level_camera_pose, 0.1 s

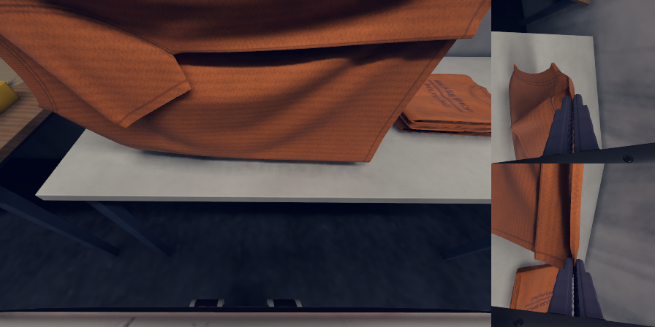R 298 13 302, -3 64 77, -2 -77 64, 4. L -323 14 280, -3 65 76, -3 -76 64, 4. Base. Head 0 52. Camera 410, 0 78 62, 100 0 0
R574503326497564577498423564004 L419503320497565576497424564004 B500500500 E500500

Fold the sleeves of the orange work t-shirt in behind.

R575495320498558581498418558000 L420495316497558582498418558000
